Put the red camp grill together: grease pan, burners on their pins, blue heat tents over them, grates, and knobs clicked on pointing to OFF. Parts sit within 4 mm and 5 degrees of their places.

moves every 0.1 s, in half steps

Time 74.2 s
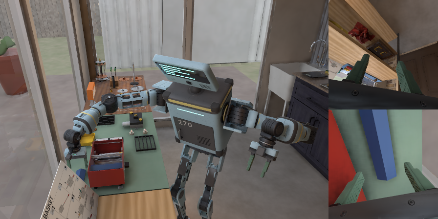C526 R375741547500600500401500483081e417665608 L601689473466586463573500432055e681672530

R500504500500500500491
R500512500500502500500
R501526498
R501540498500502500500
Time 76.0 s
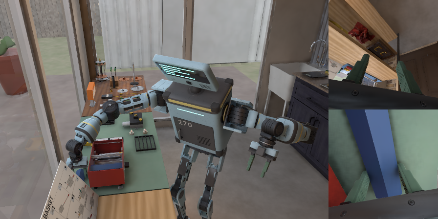C526 R375758547500600500401500486056e419675603 L601689473466586463573500432055e681672530

R500500500500500500490
R500492500500500500490
R500478500500500500490
R500452500
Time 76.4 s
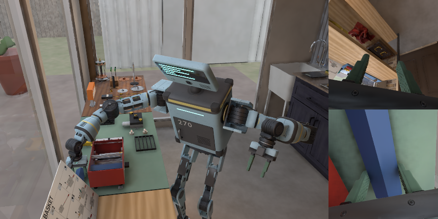C526 R375754547500600500401500486056e419674604 L601689473466586463573500432055e681672530

R500424500
R501402503500496500500
R506394506500492500500e492438530
R512394511500482500500
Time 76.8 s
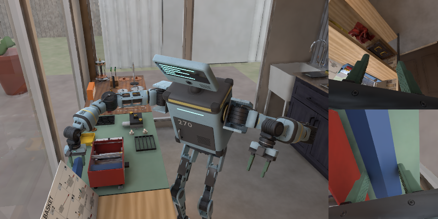C526 R375733547499600500402499481056e416663610 L601689473466586463573500432055e681672530

R521404521501468498500
R531428531501456498500
R539454538500444500500
R544478545500434500500
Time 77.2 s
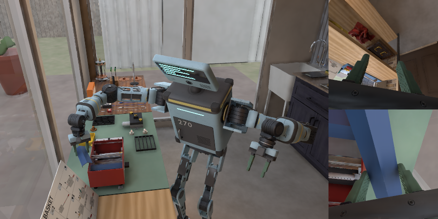C526 R383719555499600500416499446056e415655622 L601689473466586463573500432055e681672530

R547492547501428498500
R549498548501426498500
R549500548501428498500
R549500548501428498500
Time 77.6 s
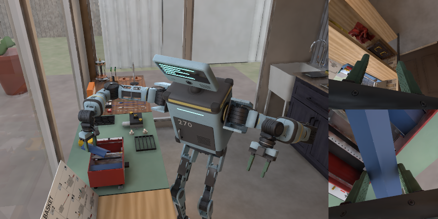C526 R393719566500600500458500409056e415656637 L601689473466586463573500432055e681672530

R545500546500430500500e507504557
R543500542500438500500
R539500538501444498500
R531502531501454498500
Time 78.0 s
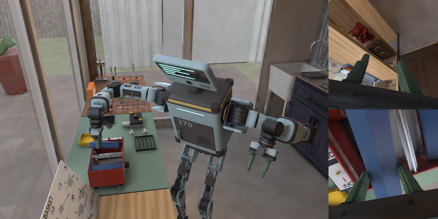C526 R402719575500600500503500400056e417658649 L601689473466586463573500432055e681672530

R519502520501470498500
R510502510500484500500
hold
hold
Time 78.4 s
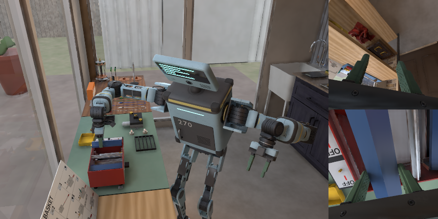C526 R404719577499600500514500401056e418659652 L601689473466586463573500432055e681672530

hold
R500502500501500498500
R501508498
R501514498
R500520500
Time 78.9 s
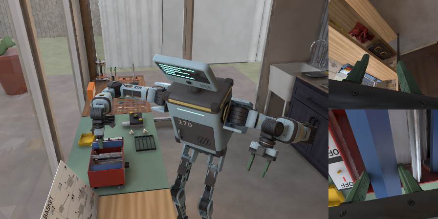C526 R405721576500600501514501401056e417659651 L601689473466586463573500432055e681672530

R500530500499500497500
R502540501
R502542501
R500538500
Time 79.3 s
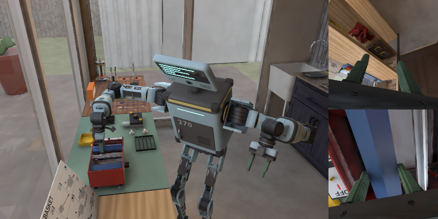C526 R405729576501600501514500401056e417661651 L601689473466586463573500432055e681672530

R500528500
R502522501
R501514498
R500508500
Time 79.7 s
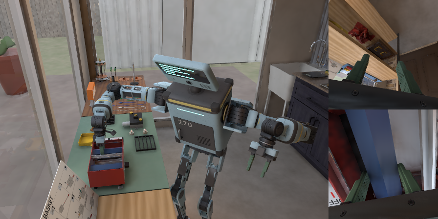C526 R405735576501600500514500401056e417662650 L601689473466586463573500432055e681672530

hold
hold
R500502500500500500511
hold
